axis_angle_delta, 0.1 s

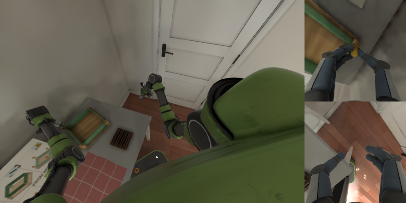R 570 -236 931, 23 0 -97, 9 -100 2, 50, tips 0 -34 146, 12 33 147, -12 33 147. L 666 445 908, -3 -5 -100, 52 85 -6, 7, tips 0 13 145, 12 -10 146, -12 -12 146. Base. Camera 96 -34 1656, 47 -27 -84, -50 -87 0

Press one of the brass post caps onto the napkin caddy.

right position: 0.0 0.0 0.0; gripper: 5.0; thumb: 0.0 0.0 0.0; index: 0.0 0.0 0.0; middle: 0.0 0.0 0.0
left position: -0.1 0.1 -0.1; rotation: 0.51 -0.79 0.36 0.1; gripper: 0.0; thumb: 0.0 -1.2 -0.5; index: 0.0 1.0 -0.4; middle: 0.0 0.9 -0.4
base: 0.0 0.0 0.0
